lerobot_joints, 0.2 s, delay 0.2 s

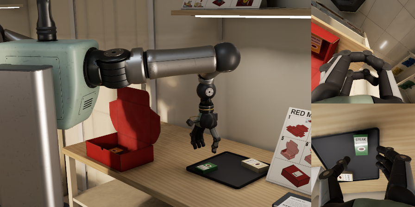R joints 106 71 -122 105 -73 1 65, 452 -440 103, -1 0 -100, 54 84 -1, 65, tips 0 -42 145, 23 41 146, 0 40 146, -23 41 146. L joints 114 43 -125 118 -67 7 70, 465 235 152, 0 1 -100, 1 100 1, 27, tips 0 -1 135, 23 20 91, 0 -46 146, -23 24 93. Torso joints 844. Base. Camera -1130 -804 685, 91 33 -24, 34 -94 -3
{"right_j1.pos": 105.7, "right_j2.pos": 70.8, "right_j3.pos": -121.8, "right_j4.pos": 105.0, "right_j5.pos": -72.8, "right_j6.pos": 0.7, "right_j7.pos": 65.3, "right_grip.pos": 51, "right_thumb_x.pos": 0.0, "right_thumb_y.pos": -42.2, "right_thumb_z.pos": 144.7, "right_index_x.pos": 23.0, "right_index_y.pos": 40.5, "right_index_z.pos": 146.4, "right_middle_x.pos": 0.0, "right_middle_y.pos": 40.3, "right_middle_z.pos": 146.4, "right_ring_x.pos": -23.0, "right_ring_y.pos": 40.7, "right_ring_z.pos": 146.4, "left_j1.pos": 114.1, "left_j2.pos": 43.4, "left_j3.pos": -125.2, "left_j4.pos": 117.7, "left_j5.pos": -66.6, "left_j6.pos": 6.9, "left_j7.pos": 69.7, "left_grip.pos": 21, "left_thumb_x.pos": 0.0, "left_thumb_y.pos": -1.5, "left_thumb_z.pos": 134.8, "left_index_x.pos": 23.0, "left_index_y.pos": 19.6, "left_index_z.pos": 91.5, "left_middle_x.pos": 0.0, "left_middle_y.pos": -45.9, "left_middle_z.pos": 146.5, "left_ring_x.pos": -23.0, "left_ring_y.pos": 23.7, "left_ring_z.pos": 92.7, "t1.pos": 843.9, "forward.pos": 0.0, "left.pos": 0.0, "turn_left.pos": 0.0}

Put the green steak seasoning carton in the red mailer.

{"right_j1.pos": 98.4, "right_j2.pos": 70.0, "right_j3.pos": -122.7, "right_j4.pos": 102.5, "right_j5.pos": -65.4, "right_j6.pos": -2.5, "right_j7.pos": 66.3, "right_grip.pos": 54, "right_thumb_x.pos": 0.0, "right_thumb_y.pos": -44.2, "right_thumb_z.pos": 144.7, "right_index_x.pos": 23.0, "right_index_y.pos": 42.6, "right_index_z.pos": 146.4, "right_middle_x.pos": 0.0, "right_middle_y.pos": 42.3, "right_middle_z.pos": 146.4, "right_ring_x.pos": -23.0, "right_ring_y.pos": 42.7, "right_ring_z.pos": 146.4, "left_j1.pos": 114.0, "left_j2.pos": 43.4, "left_j3.pos": -125.2, "left_j4.pos": 117.6, "left_j5.pos": -66.6, "left_j6.pos": 7.0, "left_j7.pos": 69.6, "left_grip.pos": 21, "left_thumb_x.pos": 0.0, "left_thumb_y.pos": -1.5, "left_thumb_z.pos": 135.2, "left_index_x.pos": 23.0, "left_index_y.pos": 19.6, "left_index_z.pos": 91.7, "left_middle_x.pos": 0.0, "left_middle_y.pos": -45.4, "left_middle_z.pos": 147.2, "left_ring_x.pos": -23.0, "left_ring_y.pos": 23.5, "left_ring_z.pos": 92.4, "t1.pos": 843.9, "forward.pos": 0.0, "left.pos": 0.1, "turn_left.pos": 0.0}
